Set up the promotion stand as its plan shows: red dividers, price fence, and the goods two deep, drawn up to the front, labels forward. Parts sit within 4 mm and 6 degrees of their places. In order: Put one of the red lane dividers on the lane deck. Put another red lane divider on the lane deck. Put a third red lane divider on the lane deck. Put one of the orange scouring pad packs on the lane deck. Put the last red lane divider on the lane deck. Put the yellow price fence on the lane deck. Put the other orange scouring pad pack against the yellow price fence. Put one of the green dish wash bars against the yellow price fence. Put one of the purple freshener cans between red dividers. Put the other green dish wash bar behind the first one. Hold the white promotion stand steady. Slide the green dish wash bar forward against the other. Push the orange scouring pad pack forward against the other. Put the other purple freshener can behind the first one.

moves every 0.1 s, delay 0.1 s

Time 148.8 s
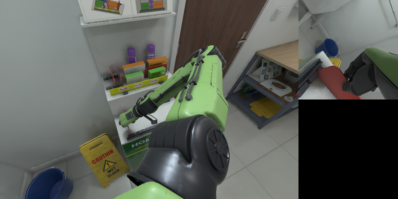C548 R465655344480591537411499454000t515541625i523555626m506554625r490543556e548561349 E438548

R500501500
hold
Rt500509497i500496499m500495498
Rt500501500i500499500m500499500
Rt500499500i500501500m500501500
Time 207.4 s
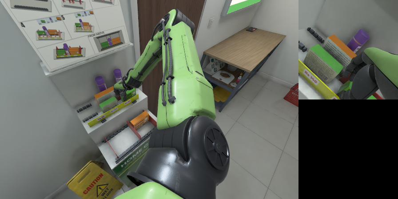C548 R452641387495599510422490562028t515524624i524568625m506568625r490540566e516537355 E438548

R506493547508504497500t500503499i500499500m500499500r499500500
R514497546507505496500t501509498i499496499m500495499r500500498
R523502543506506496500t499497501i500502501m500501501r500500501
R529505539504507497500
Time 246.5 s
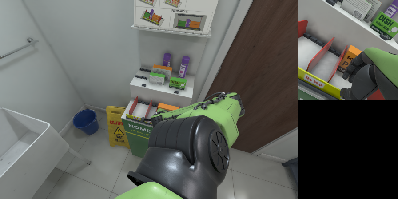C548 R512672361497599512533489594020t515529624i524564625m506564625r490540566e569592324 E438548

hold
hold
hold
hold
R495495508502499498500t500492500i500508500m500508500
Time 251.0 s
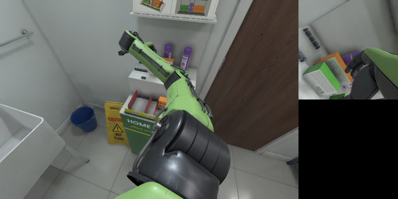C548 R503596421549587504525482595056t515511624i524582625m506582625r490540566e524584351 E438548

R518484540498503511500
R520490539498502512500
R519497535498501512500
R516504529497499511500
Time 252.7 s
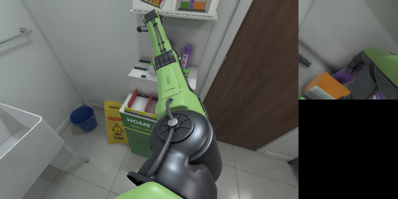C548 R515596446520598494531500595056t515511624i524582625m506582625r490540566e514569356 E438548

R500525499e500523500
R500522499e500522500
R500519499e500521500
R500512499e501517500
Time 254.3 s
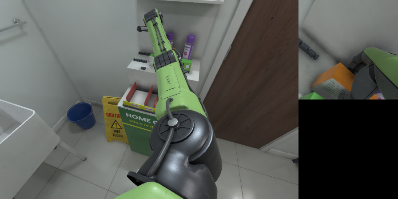C548 R515595446520598494531500595039t515519624i524573625m506574625r490540566e514568356 E438548

Rt500499500i500499500m500495500
Rt500504499i499498499m500498499
Rt501513497i499494498m500496498r500500498
Rt502522495i499490498m500493497r500500497
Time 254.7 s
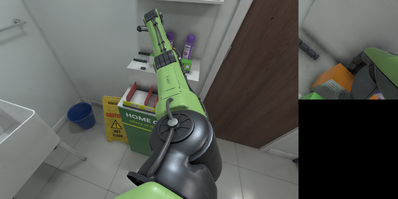C548 R515595446520598494531500595038t515518624i524571625m506571625r490540566e514568356 E438548

Rt502522495i499490498m500491497
Ri499489498r500500497
Rm499490497r500500497
hold
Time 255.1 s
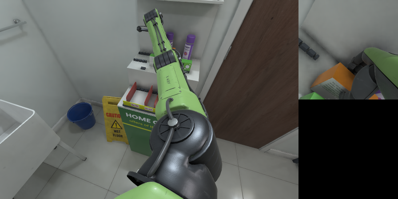C548 R515595446520598494531500595034t515522624i524571625m507571625r490540562e514568356 E438548

Rr500500497
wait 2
Rr500501498
R500499500
hold
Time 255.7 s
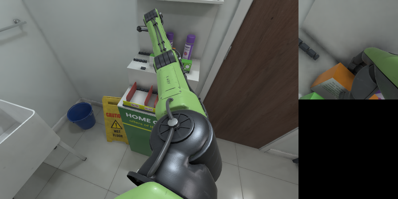C548 R515595446520598494531500595034t515522624i524571625m506571625r490541557e514568356 E438548

Rr500501499
R500499499
hold
Rt501520495r500501499
R500497500
R500490500e500491500
R500481500e500482500
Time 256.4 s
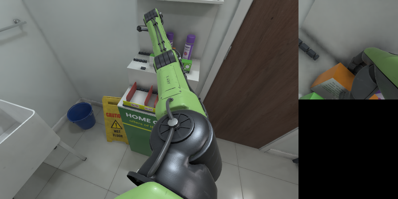C548 R515595446520598494531500595034t515522624i524571625m506571625r490543556e514568356 E438548

R500474499e500477500
R500472499e501477500
R500474500e500477500
R500477500e500478500
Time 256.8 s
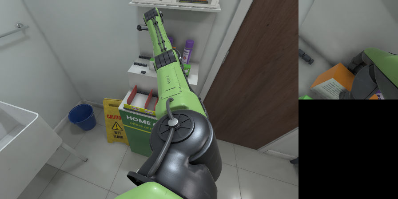C548 R515593446520598494531499595034t515522624i524571625m506571625r490543556e514566356 E438548

R499478500e500478500
R499482500e499479500
R499489500e499486500
hold
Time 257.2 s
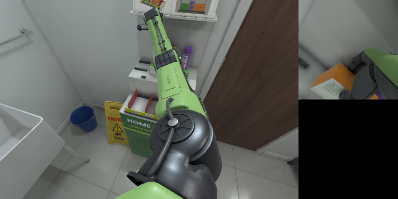C548 R515594446520598494531500595034t515522624i524571625m506571625r490543556e514567356 E438548

R500500500
hold
hold
hold
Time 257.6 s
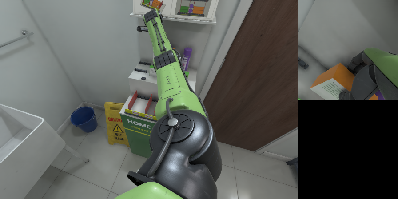C548 R515595446520598494531500595034t515522624i524571625m506571625r490543556e514568356 E438548

R490494497502500500500
R478490496504499500500
R464486494508496499500
R455485492512494498500
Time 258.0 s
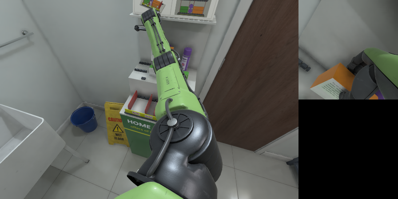C548 R510593445520598497530497595034t515522624i524571625m506571625r490543556e513569356 E438548

R454489492516491496500
R458494495520487495500
R467500500521484494500
R475503503519483493500
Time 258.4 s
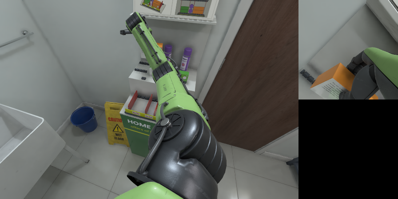C548 R490588444525593528513468594034t515522624i524571625m506571625r490543556e517583352 E438548

R481504505518481492500
R483504505517480491500
R484505504514479491500
R485505502513478490500
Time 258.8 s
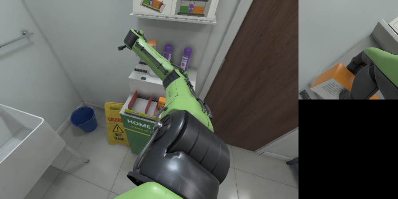C548 R482590446523578558481445582034t515522624i524571625m506571625r490543556e529586349 E438548

R485506500511478489500
R485507498509478489500
R485508495508478488500
R485509492507477487500
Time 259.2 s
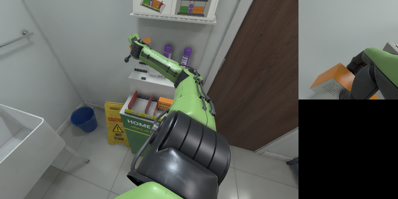C548 R475592447513564575448440561034t515522624i524571625m506571625r490543556e539581348 E438548

R486510489506477487500
R486511487505476487500
R487511485503476487500
R487512483503477486500
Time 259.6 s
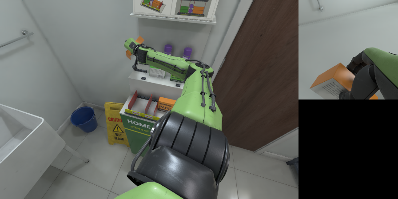C548 R468595443499557582423447535034t515522624i524571625m506571625r490543556e544575348 E438548

R487513481502477486500
R489513479501476486500
R490513477500476485500
R491514476499477486500
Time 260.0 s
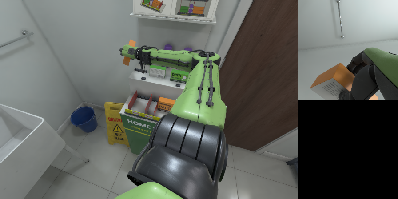C548 R462602434480556580405468499034t515522624i524571625m506571625r490543556e547560349 E438548

R492514475499478486500
R494513475499478487500
R495511477498480488500
R497510478498482488500
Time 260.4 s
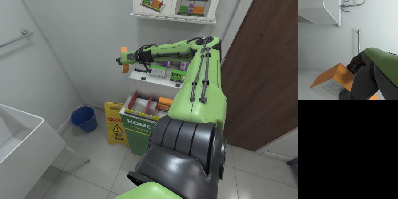C548 R458608423466562571407487467034t515522624i524571625m506571625r490543556e543551351 E438548

R497510477497482488500
R498511475497481488500
R499511473496480488500
R499510471495478487500
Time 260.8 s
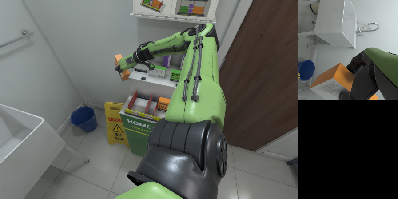C548 R457614412460571558419501442034t515522624i524571625m506571625r490543556e536543353 E438548

R500509469495477486500
R500509469495477486500
R501508469494477486500
R501506469493477486500
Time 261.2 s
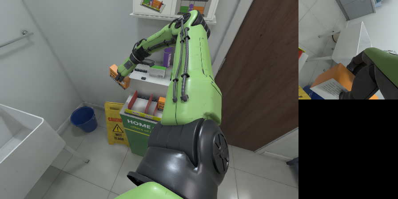C548 R457618400459582540441509420034t515522624i524571625m506571625r490543556e527537354 E438548

R501505468492477487500
R501504469492478487500
R501502471492479488500
R500501473492481489500
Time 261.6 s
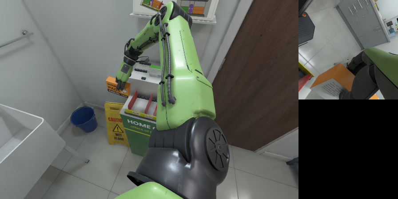C548 R458621383468594515478507403034t515522624i524571625m506571625r490543556e508532354 E438548

R500501478493485491500
R500500485495489493500
R500499492497494497500
R500499497499498499500
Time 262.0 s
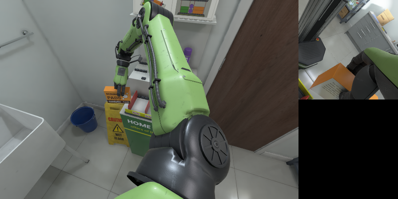C548 R458622375478598500499500400034t515522624i524571625m506571625r490543556e499532353 E438548

hold
R501500500
hold
hold
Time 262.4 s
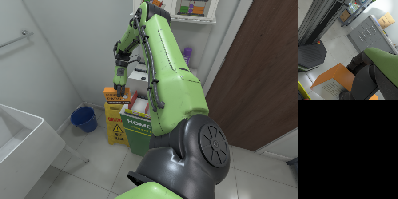C548 R458622374478598500499500400034t515522624i524571625m506571625r490543556e498532353 E438548

B497500496
B489500483
B478501465
R505498499 B467501449
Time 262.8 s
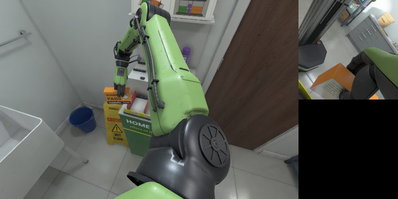C548 R459622374479598500499499400034t515522624i524571625m506571625r490543556e504532352 E438548

B461502441
B458502436
R500499499 B460502438
B465502447
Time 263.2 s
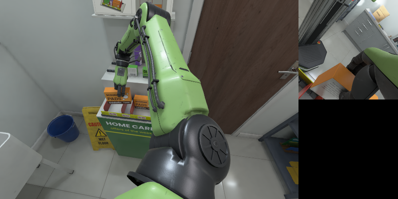C548 R458622375478598500499499400034t515522624i524571625m506571625r490543556e502533352 E438548

B473501460
R497500500 B485501478
hold
R494501500
